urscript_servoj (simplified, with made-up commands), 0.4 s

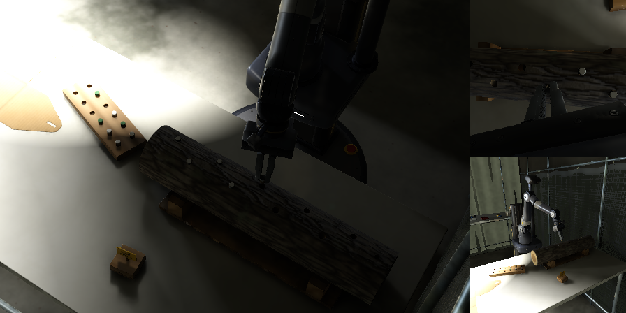R joints -20 24 83 1 52 -1, 538 178 192, 32 13 -94, 35 -94 0, 10. Torso joints 429. Base. Camera 1346 561 1519, -50 -28 -82, -55 84 5
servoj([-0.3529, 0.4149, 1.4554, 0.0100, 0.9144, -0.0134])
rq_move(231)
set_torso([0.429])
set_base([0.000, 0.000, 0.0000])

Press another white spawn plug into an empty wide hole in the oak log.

servoj([-0.3536, 0.4217, 1.4689, 0.0099, 0.8942, -0.0128])
rq_move(255)
